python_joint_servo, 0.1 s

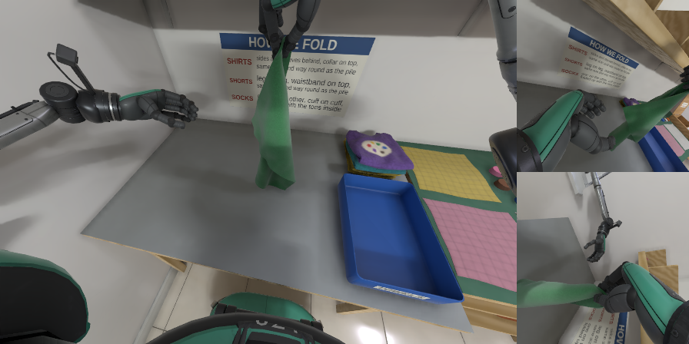R joints 90 22 -44 96 84 -84 -40, 492 30 449, 50 13 -86, -16 99 5, 0, tips 19 40 125, 23 54 127, 3 46 124, -13 47 122, -27 48 110. L joints 9 82 -3 106 141 -44 10, 482 252 305, -8 -91 -41, -100 9 0, 50, tips 15 -14 125, 21 -80 125, 4 -79 125, -12 -80 122, -28 -82 109. Torso joints 264. Base. Head 9 43. Camera 126 13 535, 65 11 -75, 15 -99 -2
right.servo_j([1.563, 0.386, -0.775, 1.682, 1.474, -1.473, -0.691])
right.gripper.move(0.000)
right.move_thumb(0.019, 0.040, 0.125)
right.move_index(0.023, 0.054, 0.127)
right.move_middle(0.003, 0.046, 0.124)
right.move_ring(-0.013, 0.047, 0.122)
right.move_little(-0.027, 0.048, 0.110)
left.servo_j([0.152, 1.429, -0.049, 1.857, 2.461, -0.765, 0.173])
left.gripper.move(0.050)
left.move_thumb(0.015, -0.014, 0.125)
left.move_index(0.021, -0.080, 0.125)
left.move_middle(0.004, -0.079, 0.125)
left.move_ring(-0.012, -0.080, 0.122)
left.move_little(-0.028, -0.082, 0.109)
torso.move(0.264)
base.move(0.000, 0.000, 0.000)
head.move(0.151, 0.751)

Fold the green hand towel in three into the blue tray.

right.servo_j([1.564, 0.383, -0.773, 1.677, 1.480, -1.474, -0.702])
right.move_thumb(0.019, 0.073, 0.107)
right.move_index(0.018, 0.029, 0.116)
right.move_middle(0.005, 0.041, 0.120)
right.move_ring(-0.013, 0.046, 0.122)
left.move_ring(-0.012, -0.079, 0.122)
head.move(0.149, 0.750)
